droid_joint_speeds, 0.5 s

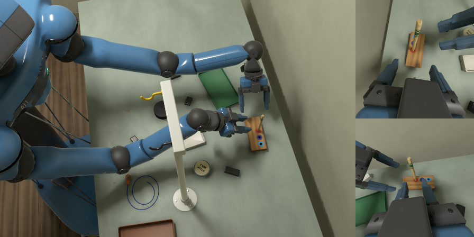R joints -32 44 75 -4 -66 5, 723 172 121, 71 36 -61, 46 -89 0, 38. L joints 16 59 45 39 -100 -78, 747 269 87, 20 -58 -79, -94 -33 0, 84. Torso joints 449. Base. Camera 695 -459 1410, -15 42 -90, 97 24 -6

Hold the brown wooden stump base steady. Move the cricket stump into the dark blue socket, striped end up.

[0.01, 0.39, -0.78, -0.01, 0.39, 0.02, 0.60, -0.10, -0.25, 0.20, -0.06, 0.23, 0.23, 0.11, 0.000, 0.000, 0.000, 0.000]
